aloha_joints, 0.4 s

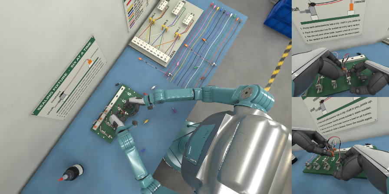R joints 23 10 -36 84 33 -29 56, 528 31 41, 9 85 -52, 99 -13 -4, 18, tips 15 25 124, 15 72 126, 6 44 71. L joints 32 17 -33 97 24 -61 54, 551 55 90, 6 -55 -83, -100 -10 0, 0, tips 17 -37 124, 18 -54 125, 7 -45 63. Torso joints 331. Base. Camera 369 88 1139, 10 -17 -98, -87 -49 0
[0.558, 0.297, -0.582, 1.697, 0.424, -1.060, 0.935, 0.00, 0.017, -0.037, 0.124, 0.018, -0.054, 0.125, 0.007, -0.045, 0.063, 0.408, 0.178, -0.632, 1.462, 0.576, -0.508, 0.969, 0.19, 0.015, 0.025, 0.124, 0.015, 0.072, 0.126, 0.006, 0.044, 0.071, 0.331, 0.000, 0.000, 0.000]

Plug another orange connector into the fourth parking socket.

[0.734, 0.223, -0.577, 1.384, 0.526, -0.971, 0.813, 0.00, 0.018, -0.051, 0.119, 0.019, -0.040, 0.119, 0.007, -0.045, 0.063, 0.401, 0.225, -0.621, 1.520, 0.605, -0.534, 0.973, 0.20, 0.015, 0.024, 0.125, 0.016, 0.072, 0.126, 0.006, 0.043, 0.074, 0.331, 0.000, 0.000, 0.000]
